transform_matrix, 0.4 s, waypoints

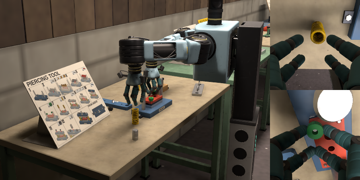R 380 -97 84, 0 0 -100, -92 40 1, 18, tips 18 -17 130, 19 18 130, -19 6 126, -19 -6 126. L 366 158 119, -1 0 -100, -16 -99 0, 33, tips 19 25 131, 19 -25 131, -19 -25 131, -19 25 131. Base. Camera -237 1608 665, 37 -88 -30, -92 -38 -1
right matrix: -0.399 -0.917 -0.004 0.380 -0.917 0.399 0.003 -0.097 -0.001 0.005 -1.000 0.084; gripper: 0.018; thumb: 0.018 -0.017 0.130; index: 0.019 0.018 0.130; middle: -0.019 0.006 0.126; ring: -0.019 -0.006 0.126
left matrix: 0.987 -0.160 -0.008 0.366 -0.160 -0.987 -0.001 0.158 -0.008 0.002 -1.000 0.119; gripper: 0.033; thumb: 0.019 0.025 0.131; index: 0.019 -0.025 0.131; middle: -0.019 -0.025 0.131; ring: -0.019 0.025 0.131
base: 0.000 0.000 0.000

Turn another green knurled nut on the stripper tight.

right matrix: -0.961 -0.278 0.002 0.390 -0.278 0.961 0.001 -0.108 -0.003 0.000 -1.000 0.085; gripper: 0.004; thumb: 0.018 -0.010 0.128; index: 0.019 0.007 0.126; middle: -0.019 0.004 0.126; ring: -0.019 -0.004 0.126
left matrix: 0.987 -0.160 -0.008 0.367 -0.160 -0.987 0.000 0.157 -0.008 0.001 -1.000 0.120; gripper: 0.034; thumb: 0.019 0.024 0.131; middle: -0.019 -0.024 0.131
